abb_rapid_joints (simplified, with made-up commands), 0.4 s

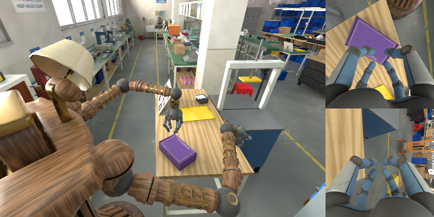R joints 55 76 -81 90 36 -64 117, 947 -448 229, 76 -19 -62, 4 -94 35, 29, tips 0 -25 179, 24 0 179, 0 24 179, -25 0 179. L joints 20 97 -88 93 105 -90 51, 643 -44 252, -12 -5 -99, -92 38 9, 45, tips 0 32 179, 32 0 179, 0 -32 179, -32 0 179. Torso joints 283. Base. Camera -46 -629 1019, 59 59 -54, 71 -71 0
T_ROB_R: MoveAbsJ [55.4,75.8,-81.0,90.0,36.1,-64.1,116.9], v10, fine, tool0;
T_ROB_R: g_MoveTo 29.4;
T_ROB_R: Set_thumb [0.0,-24.6,179.1];
T_ROB_R: Set_index [24.4,-0.2,178.6];
T_ROB_R: Set_middle [-0.1,24.5,178.8];
T_ROB_R: Set_ring [-25.0,0.1,179.1];
T_ROB_L: MoveAbsJ [20.3,97.4,-88.2,92.7,105.0,-90.4,50.9], v10, fine, tool0;
T_ROB_L: g_MoveTo 44.7;
T_ROB_L: Set_thumb [0.0,32.1,178.8];
T_ROB_L: Set_index [31.7,0.1,179.0];
T_ROB_L: Set_middle [-0.3,-32.2,178.7];
T_ROB_L: Set_ring [-32.0,-0.2,179.2];
Set_torso [283.0];
Set_base [0.0,0.0,0.0];

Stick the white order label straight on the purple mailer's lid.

T_ROB_R: MoveAbsJ [55.3,75.8,-81.0,90.1,36.1,-64.2,117.0], v300, fine, tool0;
T_ROB_R: Set_thumb [0.0,-24.7,179.1];
T_ROB_R: Set_index [24.7,-0.2,178.7];
T_ROB_R: Set_middle [-0.1,24.4,178.5];
T_ROB_R: Set_ring [-25.0,0.1,178.4];
T_ROB_L: MoveAbsJ [20.4,97.4,-88.1,92.8,105.0,-90.4,50.8], v300, fine, tool0;
T_ROB_L: g_MoveTo 44.8;
T_ROB_L: Set_thumb [0.0,32.2,178.8];
T_ROB_L: Set_index [31.8,0.1,179.0];
T_ROB_L: Set_middle [-0.4,-32.3,178.7];
T_ROB_L: Set_ring [-32.1,-0.2,179.2];
Set_base [59.0,49.9,2.3];
